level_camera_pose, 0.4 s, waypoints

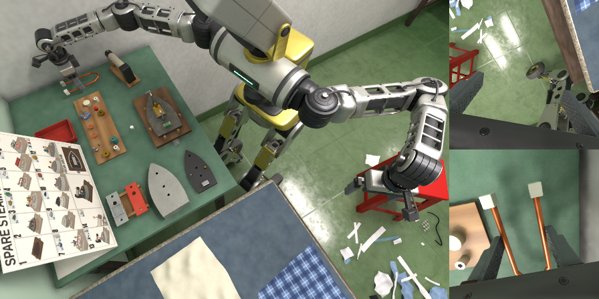R -622 823 712, 0 100 0, -53 0 85, 59. L 405 716 196, 0 100 0, -99 0 16, 110. Base. Camera 863, -1 90 43, 100 1 0
R344706428500600500447500585059 L601679299500600500401500516110 B500500500

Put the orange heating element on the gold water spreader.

R360692420500600500426500567049
